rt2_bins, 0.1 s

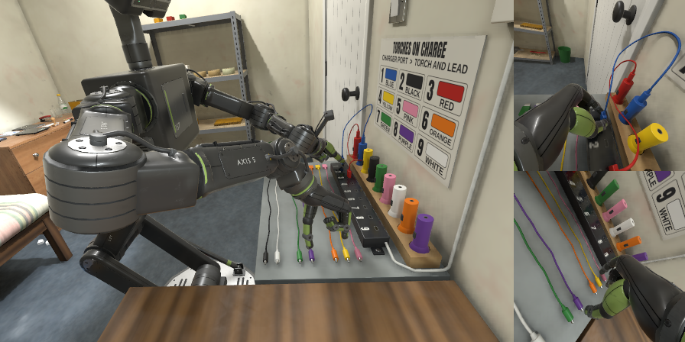R 475 -288 845, 1 -25 -97, 92 38 -9, 49, tips 15 3 124, 15 90 125, 7 44 74, -10 40 66, -21 39 60. L 584 93 857, 73 7 -68, 12 -99 3, 4, tips 14 -34 124, 16 -61 126, 7 -45 63, -10 -43 56, -22 -42 51. Base. Camera 396 -733 1241, -11 89 -44, 99 7 -11

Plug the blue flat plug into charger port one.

0 128 128 128 128 128 128 126 128 128 128 128 128 128 128 128 128 128 128 128 128 128 128 128 128 128 128 128 128 255 128 126 128 128 130 127 128 128 128 128 128 128 128 128 128 128 128 128
